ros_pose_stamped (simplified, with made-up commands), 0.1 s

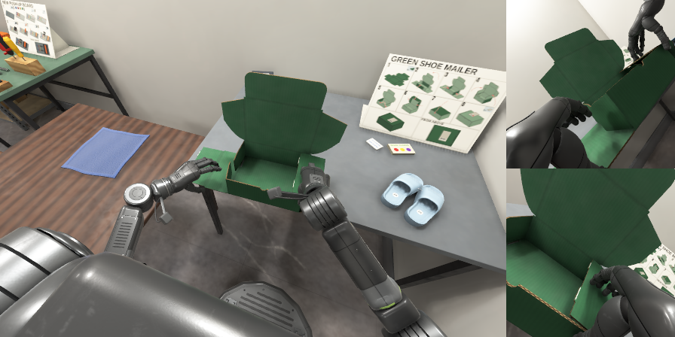R 440 7 90, 25 8 -97, 96 11 26, 85, tips 14 0 125, 21 99 125, 5 101 124, -13 91 121, -27 92 108. L 395 315 45, 57 -33 -75, -65 38 -66, 85, tips 15 3 124, 21 -97 125, 4 -97 125, -12 -97 122, -27 -94 107. Base. Head 20 51. Camera 68 28 624, 58 22 -79, 35 -94 -1
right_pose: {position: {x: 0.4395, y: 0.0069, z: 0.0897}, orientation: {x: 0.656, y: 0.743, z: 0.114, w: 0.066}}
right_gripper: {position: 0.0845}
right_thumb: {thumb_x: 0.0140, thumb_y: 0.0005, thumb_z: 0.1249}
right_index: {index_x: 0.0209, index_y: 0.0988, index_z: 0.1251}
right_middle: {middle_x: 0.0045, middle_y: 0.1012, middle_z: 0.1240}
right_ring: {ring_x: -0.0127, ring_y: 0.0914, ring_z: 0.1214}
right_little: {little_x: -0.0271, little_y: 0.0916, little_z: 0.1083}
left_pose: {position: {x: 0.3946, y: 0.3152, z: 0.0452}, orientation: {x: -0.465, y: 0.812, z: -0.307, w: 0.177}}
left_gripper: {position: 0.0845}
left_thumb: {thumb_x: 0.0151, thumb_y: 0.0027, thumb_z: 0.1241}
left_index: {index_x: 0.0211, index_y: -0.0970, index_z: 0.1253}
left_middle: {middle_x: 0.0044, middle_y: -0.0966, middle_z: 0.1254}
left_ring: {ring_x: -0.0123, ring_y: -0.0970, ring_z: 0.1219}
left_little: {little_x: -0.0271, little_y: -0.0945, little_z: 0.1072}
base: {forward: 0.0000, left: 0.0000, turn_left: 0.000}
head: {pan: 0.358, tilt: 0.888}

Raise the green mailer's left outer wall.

right_pose: {position: {x: 0.4380, y: 0.0063, z: 0.0762}, orientation: {x: 0.658, y: 0.745, z: 0.094, w: 0.053}}
right_gripper: {position: 0.0694}
right_thumb: {thumb_x: 0.0149, thumb_y: 0.0079, thumb_z: 0.1259}
right_index: {index_x: 0.0209, index_y: 0.0912, index_z: 0.1261}
right_middle: {middle_x: 0.0044, middle_y: 0.0914, middle_z: 0.1251}
right_ring: {ring_x: -0.0127, ring_y: 0.0912, ring_z: 0.1214}
right_little: {little_x: -0.0272, little_y: 0.0932, little_z: 0.1074}
left_pose: {position: {x: 0.3995, y: 0.2932, z: 0.0442}, orientation: {x: -0.465, y: 0.811, z: -0.307, w: 0.178}}
left_thumb: {thumb_x: 0.0150, thumb_y: 0.0027, thumb_z: 0.1241}
left_index: {index_x: 0.0207, index_y: -0.0975, index_z: 0.1250}
left_middle: {middle_x: 0.0044, middle_y: -0.0972, middle_z: 0.1253}
left_ring: {ring_x: -0.0123, ring_y: -0.0972, ring_z: 0.1219}
left_little: {little_x: -0.0279, little_y: -0.0969, little_z: 0.1059}
head: {pan: 0.360, tilt: 0.886}
